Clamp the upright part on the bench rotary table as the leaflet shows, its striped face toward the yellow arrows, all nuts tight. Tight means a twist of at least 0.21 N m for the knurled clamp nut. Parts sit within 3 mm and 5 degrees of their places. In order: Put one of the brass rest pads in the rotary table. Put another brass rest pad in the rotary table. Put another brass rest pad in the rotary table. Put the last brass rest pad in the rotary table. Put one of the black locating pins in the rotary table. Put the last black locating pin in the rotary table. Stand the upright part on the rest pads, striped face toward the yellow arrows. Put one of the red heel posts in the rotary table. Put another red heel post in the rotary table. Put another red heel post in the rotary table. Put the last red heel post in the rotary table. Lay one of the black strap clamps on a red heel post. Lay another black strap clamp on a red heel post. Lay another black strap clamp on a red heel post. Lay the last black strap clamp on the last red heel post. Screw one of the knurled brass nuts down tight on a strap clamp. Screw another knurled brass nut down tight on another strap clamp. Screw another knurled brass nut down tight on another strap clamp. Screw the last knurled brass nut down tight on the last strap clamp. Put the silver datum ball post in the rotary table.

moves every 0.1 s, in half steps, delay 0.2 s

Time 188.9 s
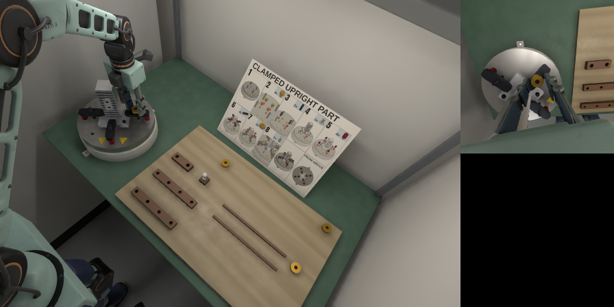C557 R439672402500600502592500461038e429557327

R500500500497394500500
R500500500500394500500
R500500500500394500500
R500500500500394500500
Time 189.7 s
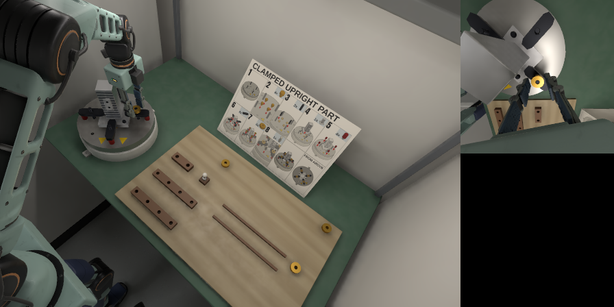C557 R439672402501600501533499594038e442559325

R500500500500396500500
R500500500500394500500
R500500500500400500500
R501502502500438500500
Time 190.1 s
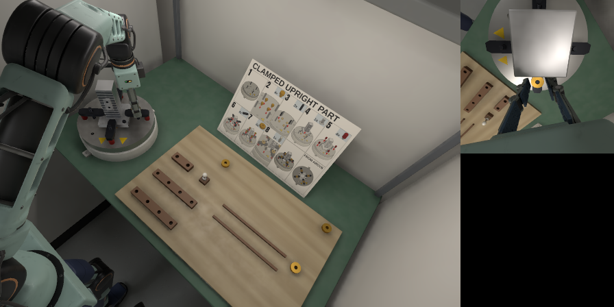C557 R439672402500600501454499589038e449562324

hold
R497500500500498500500
hold
R500500500
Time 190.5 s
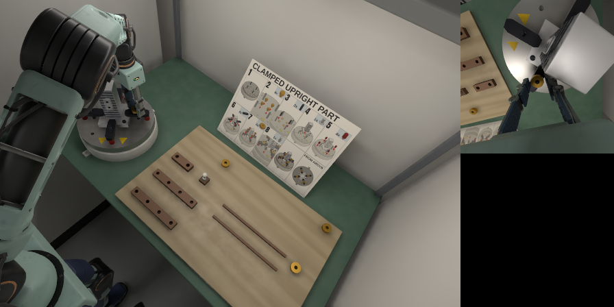C557 R439672402501600501425500566038e453564324

hold
R500500500500512500480
R500500500500534500500
R500500500500560500500
R500500500500586500500
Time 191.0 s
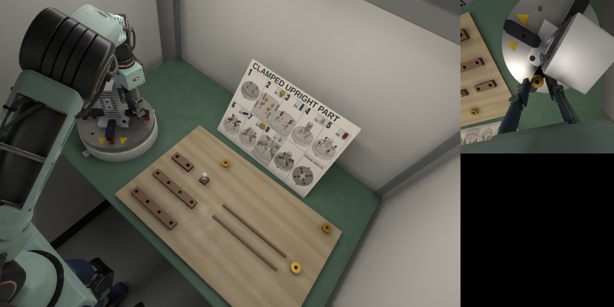C557 R439672402501600501427500569036e452564324

R500498500501602502500
R500498500500606500500
R500498500500606500500
R500498500500604500500
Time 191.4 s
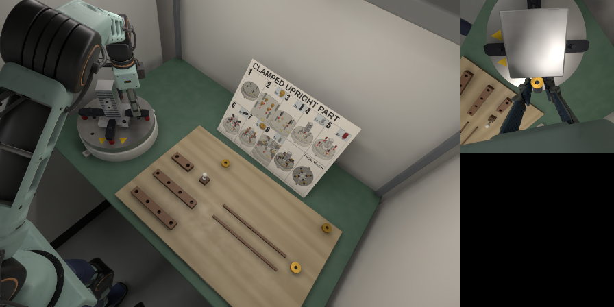C557 R439673402500600501479499598028e448562325

R500498500499606498500
R500498500499606498500
R499498498500606500500
R499498498500606500500
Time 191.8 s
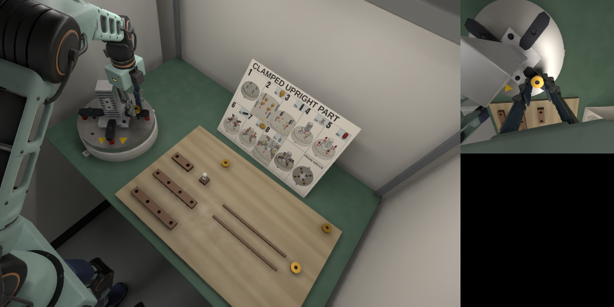C557 R439673403500600501557499582028e441559325

R499498498500608500500
R499498498500606500500
R499498498500606500500
R499498498500606500500
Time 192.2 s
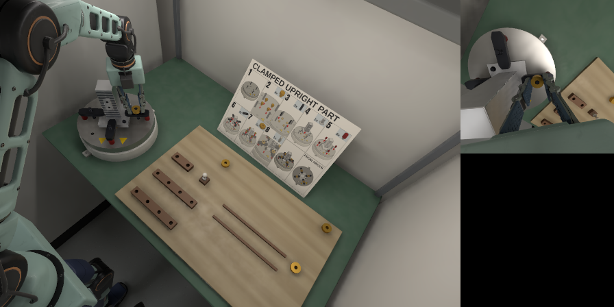C557 R439673403500600501599500515028e434558326

R499498498500606500500
R499498498500606500500
R499498498500604500500
R499498498500604500500
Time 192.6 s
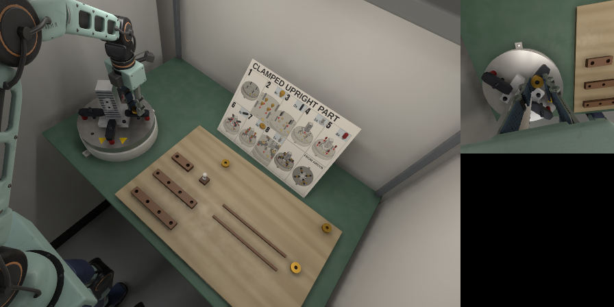C557 R439673403500600501579501438028e427557327

R499498498500606500500
R497498500500606500500
R497498500500604500500
R497498500500606500500
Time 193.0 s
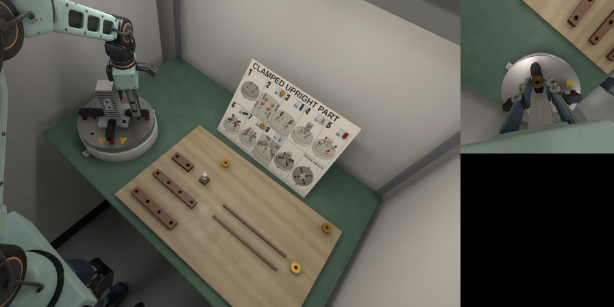C557 R439673402500600501509501400028e421558329

R497498500500606500500
R497498500500606500500
R498498501500608500500
R498498501500606500500
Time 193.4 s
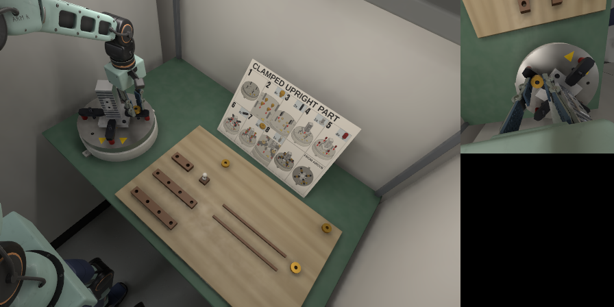C557 R439673402500600501435501424028e414559330

R498498501500582500500
R498498501500538500500
hold
hold
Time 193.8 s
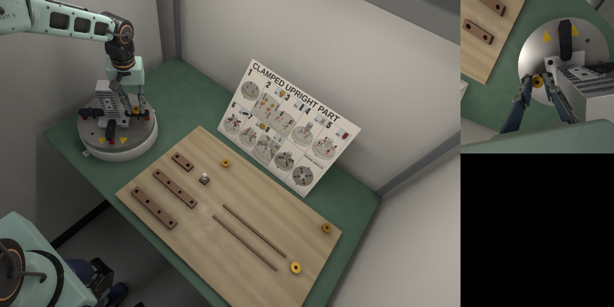C557 R439673402500600501401500489028e408561331

R498498501500478500510
R498498501500452500500
R500498500500424500500
R503500498500404500500
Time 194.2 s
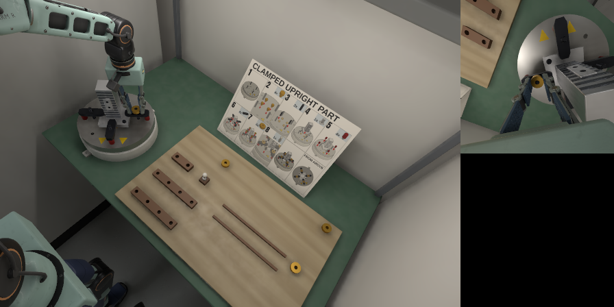C557 R439673402500600501401500487031e408561331

R502500499500398500500
R500500500500396500500
R500502500500396500500
R500500500500398500500
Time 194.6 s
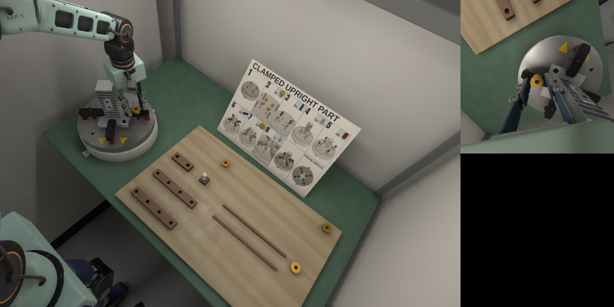C557 R439673402500600501430501428038e413559330

R502500499500396500500
R502500499500396500500
R500500500500396500500
R500500500500396500500
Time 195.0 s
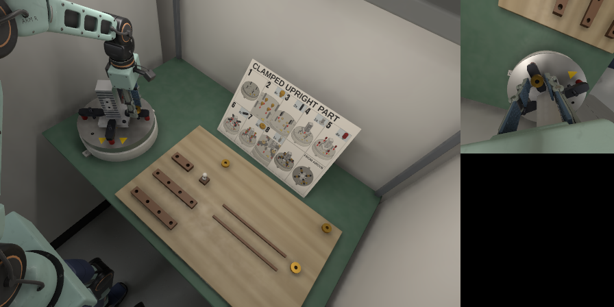C557 R439673402500600501502501400038e420558329

R500500500500398500500
R500500500500396500500
R500500500500398500500
R500500500500398500500
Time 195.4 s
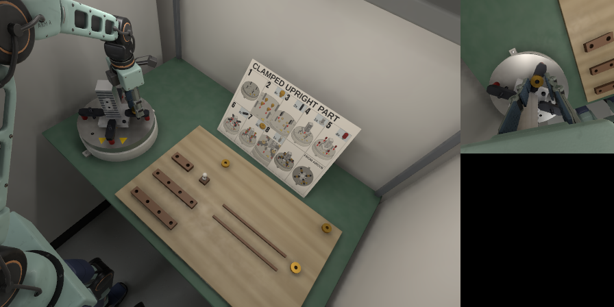C557 R439673402500600501573501432038e427557327

R500500500497396500500
R500500500499396498500
R500502500500398500500
R502500499500398500500
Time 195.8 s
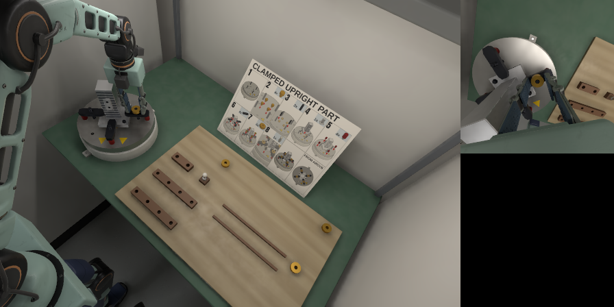C557 R439672402500600501600500505038e433558327

R500500500500398500500
R500500500498398501500
R500500500498398501500
R500500500500398500500
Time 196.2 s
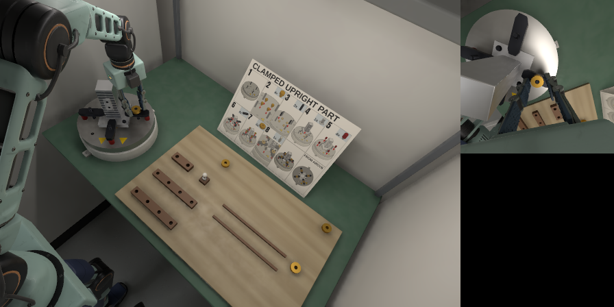C557 R439673402501600502567498574038e440559325

R500500500500396500500
R500500500500396500500
R500502500500398500500
R500500500500396500500
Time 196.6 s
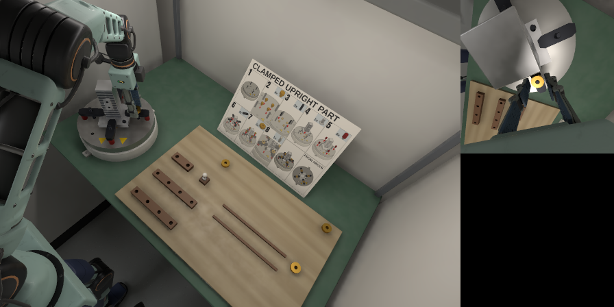C557 R439672402500600501494499600038e447561325

R500500500500396500500
R500500500500402500500
R500500500500440500500
R500500500500482500500
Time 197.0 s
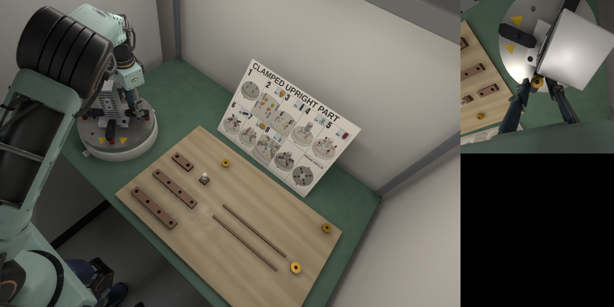C557 R439673402500600501426500567038e453564324

hold
hold
R500500500500522500480
R500500500500548500500
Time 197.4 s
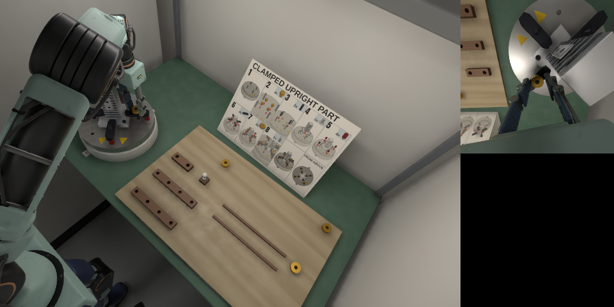C557 R439673402501600501410500544038e455565324

R500500500500574500500
R500502500500594500500
R500502500500602500500
R500500500500604500500
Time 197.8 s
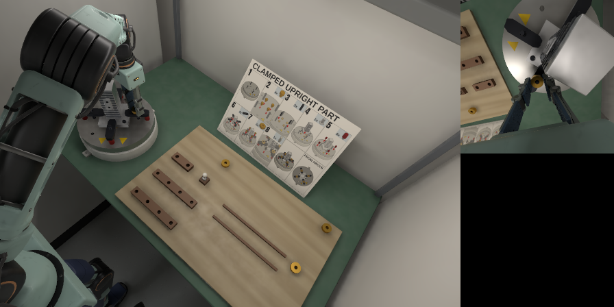C557 R439673402500600501430499571029e452564324

R500500500500604500500
R500500500500602500500
R500500500500604500500
R499500498500602500500
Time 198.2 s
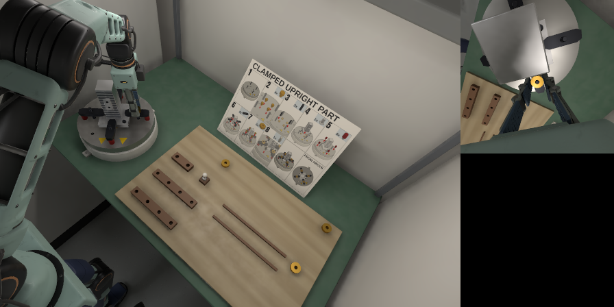C557 R439673402500600501501499600029e446561325

R499500498500604500500
R499500498499602498500
R499500498499604498500
R499500498500604500500
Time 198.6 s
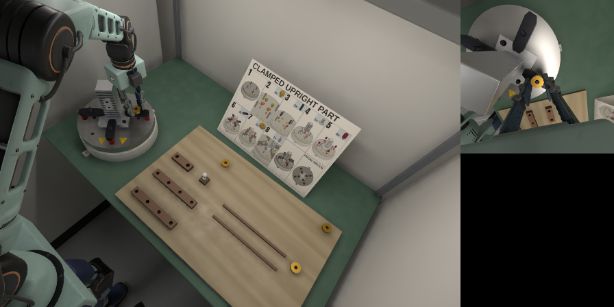C557 R439673402500600501571499570029e439559326

R499500498500604500500
R499500498500604500500
R499500498500604500500
R499500498500602500500
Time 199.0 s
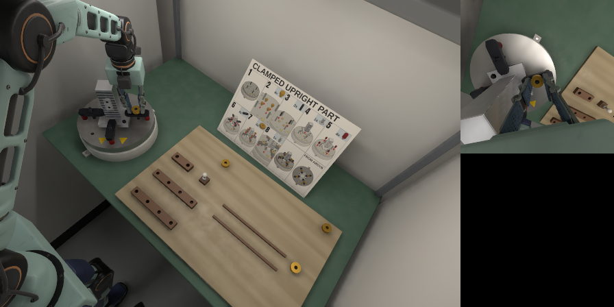C557 R439673403500600501600500498029e433558327

R499500498500604500500
R499500498500604500500
R499500498500602500500
R499500498500602500500
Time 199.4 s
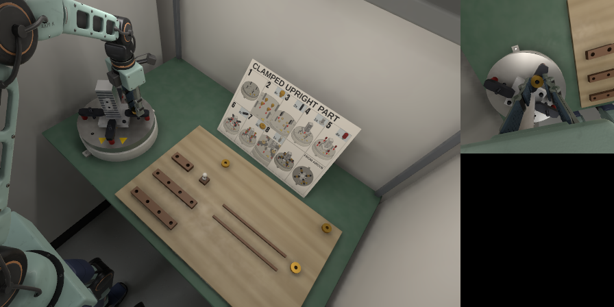C557 R439673402500600501569501427029e426557328

R499500498500604500500
R499500498500604500500
R499500498500604500500
R497500500500600500500
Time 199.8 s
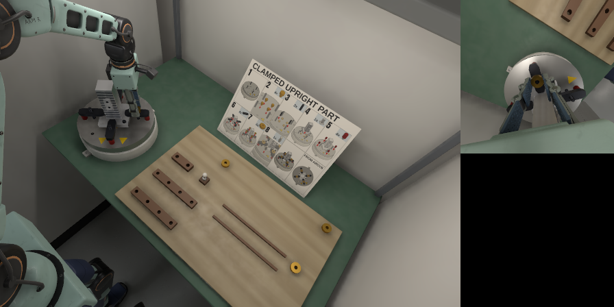C557 R439673402500600501497501400029e419558329

R500498500500576500500
R500498500500548500500
R502498499500538500500
R500500500500490500500
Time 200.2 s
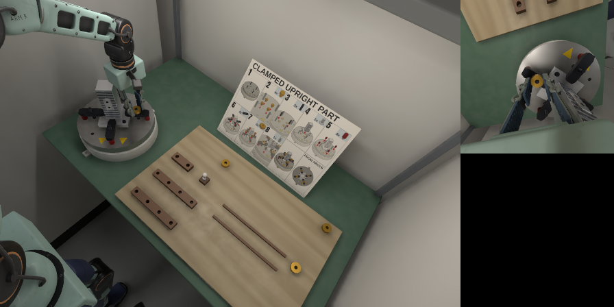C557 R439673403500600501434501425028e414559330

hold
R500498500500490500500
hold
hold
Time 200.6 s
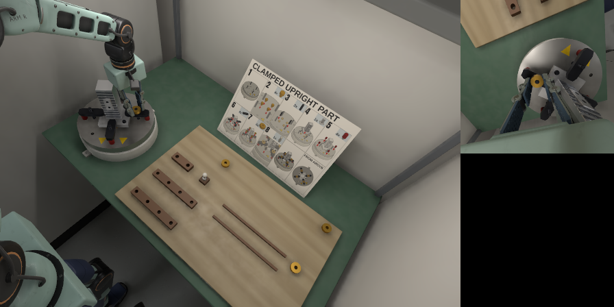C557 R439673403500600501431501428028e414559330

R500498500500508500500
R500498500500516500500
R500498500500514500500
hold
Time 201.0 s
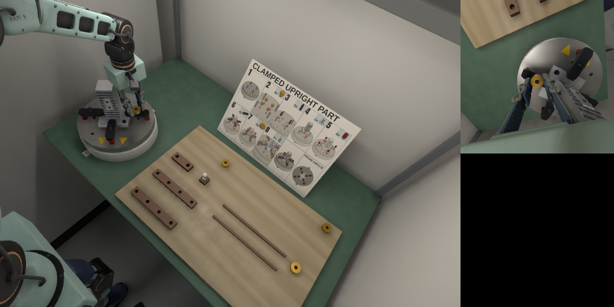C557 R439673403500600501429501430028e413559330

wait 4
R500498497
hold
hold
hold
R500498497500524500500
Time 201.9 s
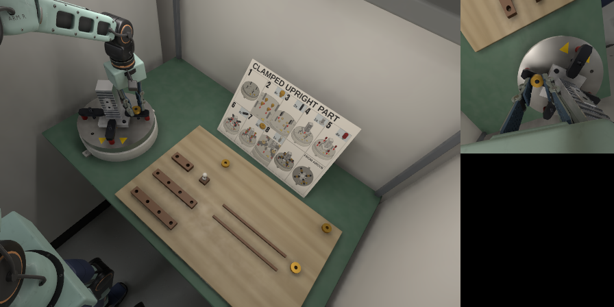C557 R439673403500600501426501433028e413559330

R500496497500542500500
R500496497500534500500
hold
hold
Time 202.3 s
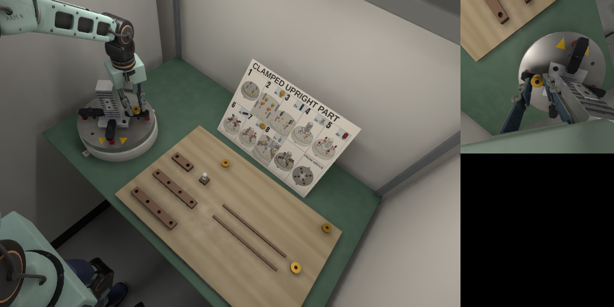C557 R439673402500600501415501447029e412560330

R498496501500524500500
R498496501500542500500
R500496500500530500500
R500496497500510500500
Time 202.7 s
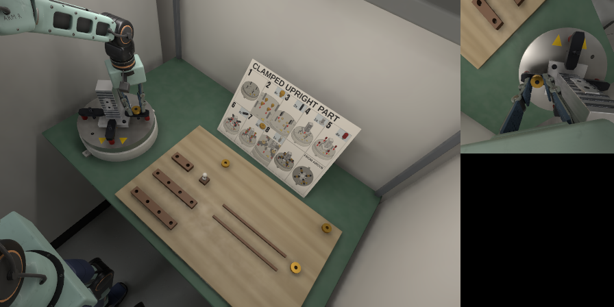C557 R439673403500600501408500460029e411560331

hold
hold
R500496497500518500500
R500496497500532500500
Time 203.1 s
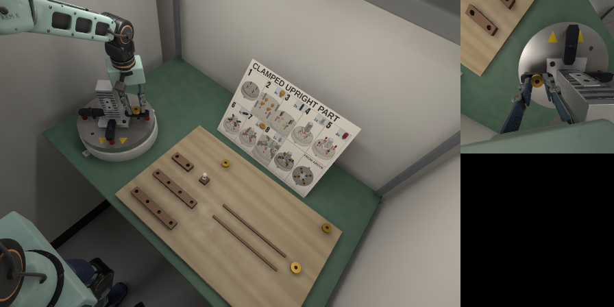C557 R439673403500600501405500468029e410560331

R499496498500524500500
hold
hold
R498496501500502500516
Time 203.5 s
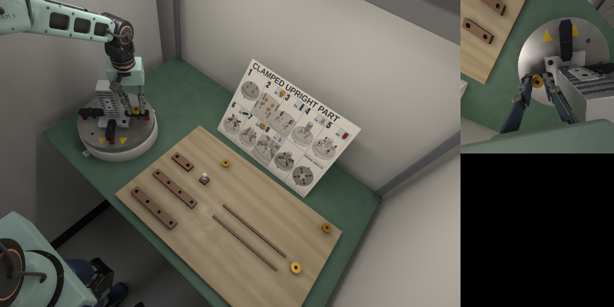C557 R439673402500600501401500483028e408561331

hold
hold
hold
hold
